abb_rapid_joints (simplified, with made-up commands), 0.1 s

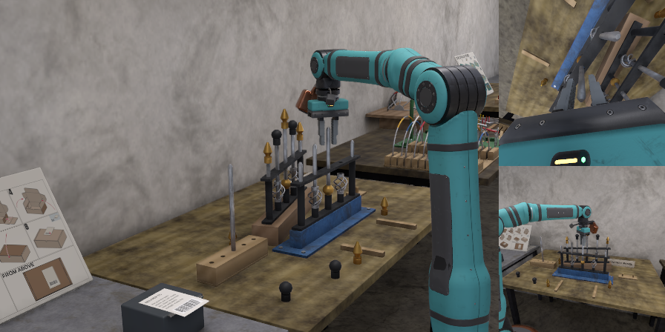R joints 26 2 90 0 89 9, 611 -269 1038, 0 1 -100, 58 82 0, 25. Base. Camera -493 1232 1410, 67 -70 -23, -73 -68 -3
MoveAbsJ [26.1,1.5,89.9,0.2,88.6,9.2], v10, fine, tool0;
g_MoveTo 25.5;
Set_base [0.0,0.0,0.0];

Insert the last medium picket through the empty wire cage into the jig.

MoveAbsJ [26.1,1.6,89.3,0.2,89.2,9.2], v30, fine, tool0;
